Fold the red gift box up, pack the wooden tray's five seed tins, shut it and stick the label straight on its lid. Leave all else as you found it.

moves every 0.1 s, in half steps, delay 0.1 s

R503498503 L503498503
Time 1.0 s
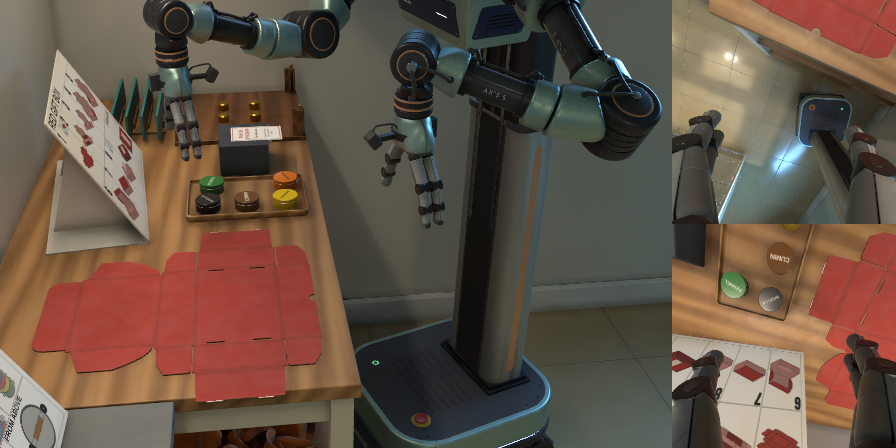C529 R425659616500600500543500410126t500425646i512574647m488574647e486622663 L530656550500600500457500590126t500575645i512426647m488426647e606617541

R503492503 L503492503
R501478502e497480500 L503478503e498484501
R500464503e497462500 L501462502e498470501
R501456504e498454501 L501456502e498462504
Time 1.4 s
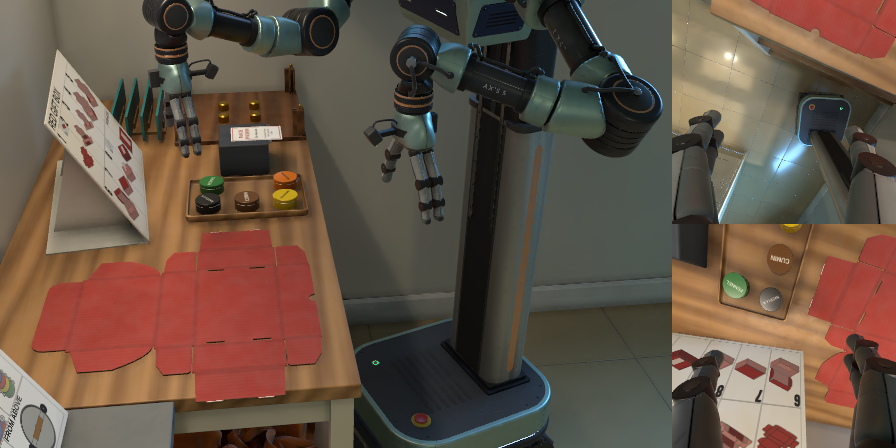C529 R425656616500600500543500410126t500425646i512574647m488574647e486621663 L530653550500600500457500590126t500575645i512426647m488426647e606615540

R502462506e498458501 L503462503e500468506
R503476503e498472501 L504476505e498482504
R501494502 L503492503
hold
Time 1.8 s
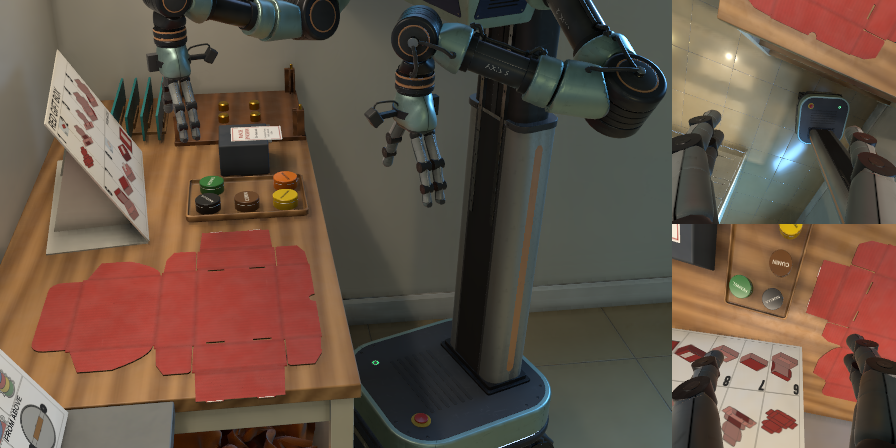C529 R425650616500600500543500410126t500425646i512574647m488574647e486613663 L530646550500600500457500590126t500575645i512426647m488426647e606608541

hold
hold
hold
hold
hold
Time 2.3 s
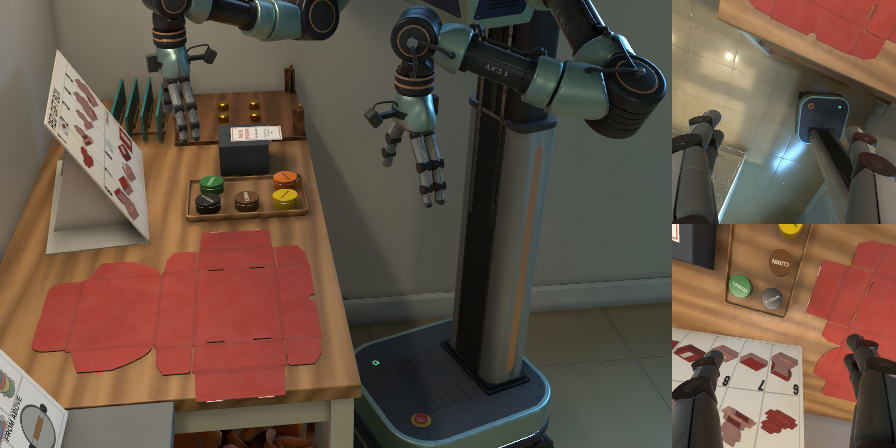C529 R425650616500600500543500410126t500425646i512574647m488574647e486613663 L530646550500600500457500590126t500575645i512426647m488426647e606608541

hold
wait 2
R493496519491524492500t500505500i500495500m500495500 L462498508493510519500t500495500i500505500m500505500
R483496535483550483500 L421500515487518537500
R475498545480558480500t500504500i500496500m500496500 L403500519485522544500t500495500i500505500m500505500
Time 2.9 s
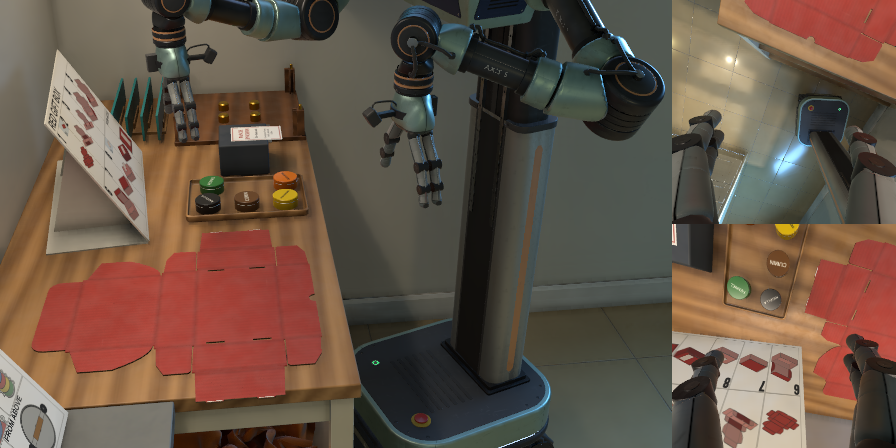C529 R425650617502600498537497407126t500427646i512572647m488572647e485613664 L526647550494600498460499592126t500574646i512427647m488427647e605611543

R474498543479560478500t500504500i500496500m500496500 L399500520485522547500t500496500i500504500m500504500
R480498541479560478500i500496500m500496500 L402500517485522547500i500505500m500505500
R481496540480560480500t500503500i500496500m500496500 L405502515483522548500t500497500i500504500m500504500
R481496540480558480500t500503500i500496500m500496500 L407502513483522548500t500497500i500504500m500504500
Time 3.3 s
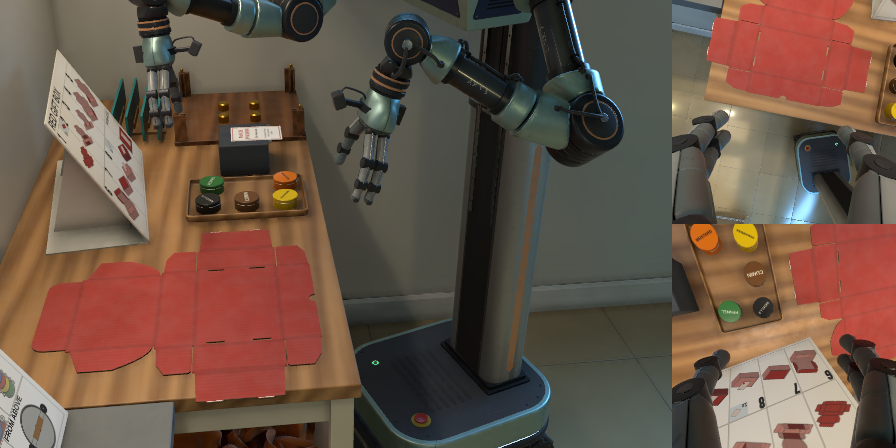C529 R419650625513597479491480402116t500433646i512566647m488566647e478617676 L504647553461592492476498597116t500567646i512435647m488435647e597630556

R480498541479558478500i500496500m500496500 L404502516485522544500t500497500i500504500m500504500
R480498541480558480500t500503499i500496499m500496499 L402504514492520531500t500497500i500504500m500504500
R480500541480560480500t500503499i500496499m500496499 L399502514497520518500t500497500i500504500m500504500
R480500538479560478500t500503500i500496500m500496500 L397500514502522512500t500497500i500504500m500504500
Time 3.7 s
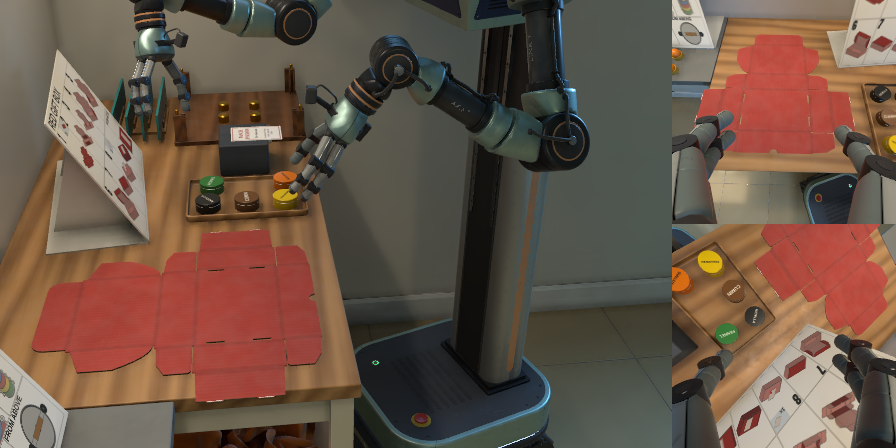C529 R415649633514591460448472419107t500436646i512560647m488560647e475622689 L483647556435576492491503600107t500564646i512440647m488440647e588642573

R481498537479558478500t500503500i500495500m500495500 L399500514502522509500t500497500i500504500m500504500
R483498538480558480500t500504500i500494500m500494500 L403500512502522509500t500497500i500504500m500504500
R484498540480560480500t500504500i500495500m500495500 L401500513503522510500t500497500i500504500m500504500
R484498537480560480500t500504500i500495500m500495500 L403500512502520509500t500497500i500504500m500504500
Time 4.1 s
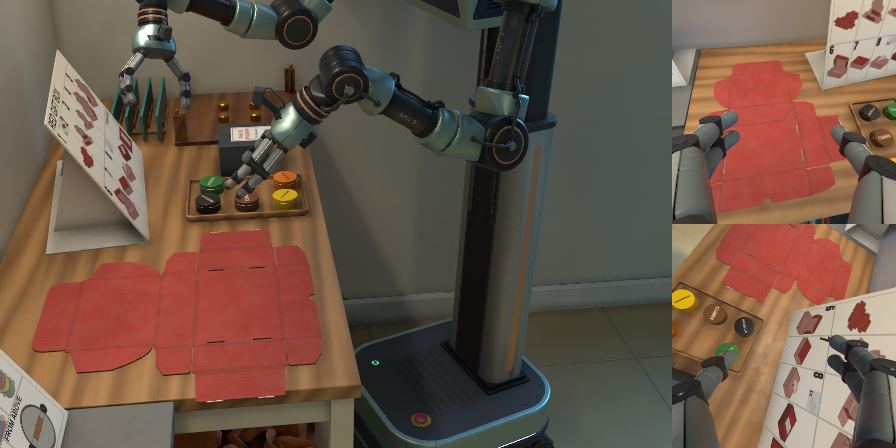C529 R410649641505582443415474455097t500440645i512554646m488554646e477628703 L459648559430571505508501600098t500560646i512444647m488444647e566644582

R484498537480560480500t500504500i500495500m500495500 L408500512502520509500t500496500i500504500m500504500
R484498537479560478500t500504500i500495500m500495500 L443498507i500504500m500504500
R483498535479558478500t500504500i500495500m500495500 L483498501500504503500t500496500i500505500m500505500
R484496534479558481500t500504500i500495500m500495500 Lt500496500i500505500m500505500
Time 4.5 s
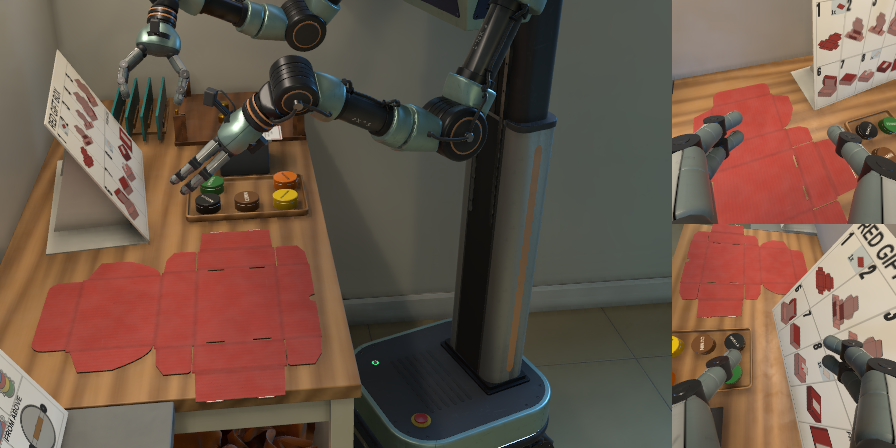C529 R405649648489573433401485501086t500445645i512549646m488549646e481633717 L441648561428567516521500598089t500555646i512449647m488449647e550639584

R487496532480556483500t500504500i500495500m500495500 Lt500496500i500505500m500505500
R494498521488536489500t500505500i500495500m500495500 Lt500496500i500505500m500505500
R498498507496512495500t500505500i500495500m500495500 Lt500496500i500505500m500505500
Rt500504500i500495500m500495500 Lt500496500i500505500m500505500
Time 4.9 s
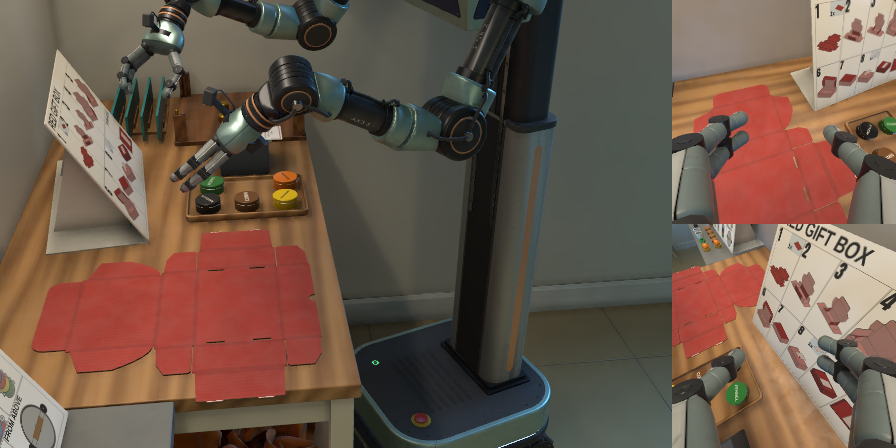C529 R402648655472567431407500537076t500450645i512543646m488543646e487636727 L441648561427567516522501598079t500551646i512455647m488455647e550639584

Rt500504500i500495500m500495500 Lt500496500i500505500m500505500
Rt500504500i500495500m500495500 Lt500496500i500505500m500505500
Rt500505500i500495500m500495500 Lt500496500i500505500m500505500
R504496502t500505500i500495500m500495500 L506496500t500496500i500505500m500505500
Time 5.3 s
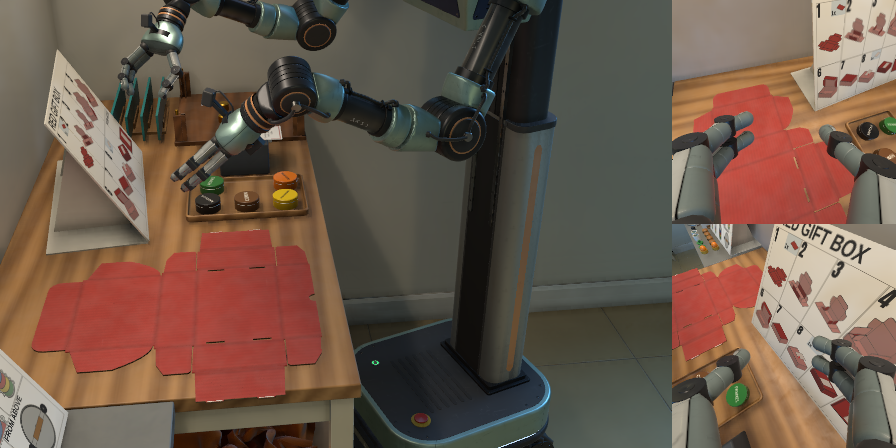C529 R402649654472567431407500538065t500455645i512537646m488537646e487636727 L441648561427567516521500598068t500546646i512461647m488461647e550639584

R507496502t500505500i500495500m500495500 L506496500t500496500i500505500m500505500
R506496500t500505500i500495500m500495500 Lt500496500i500505500m500505500
Rt500505500i500495500m500495500 L503496500t500495500i500505500m500505500
Rt500505500i500495500m500495500 Lt500495500i500505500m500505500
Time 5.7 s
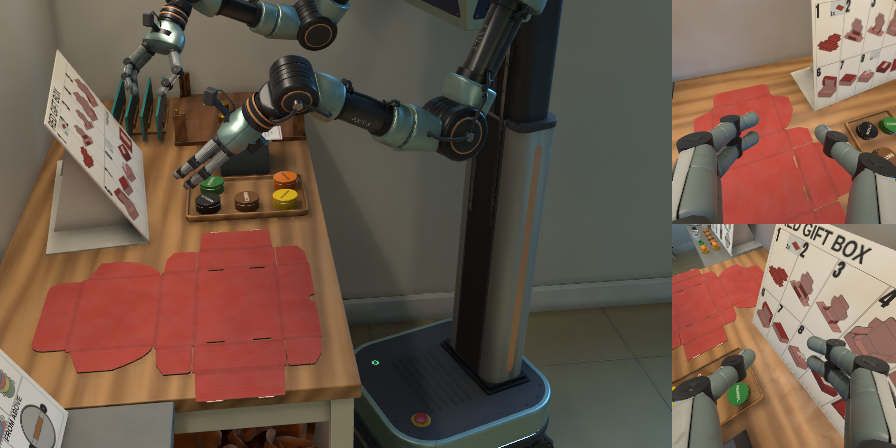C529 R402648655472567431407500538053t500461645i512532647m488532647e487636727 L441648561427567516521500598058t500541646i512466647m488466647e550640583

Rt500505500i500495500m500495500 Lt500495500i500505500m500505500
Rt500505500i500495500m500495500 L503498500t500495500i500505500m500505500
Rt500505500i500495500m500495500 Lt500494500i500505500m500505500 B500501500
Rt500505500i500495500m500495500 Lt500494500i500506500m500506500 B500506498
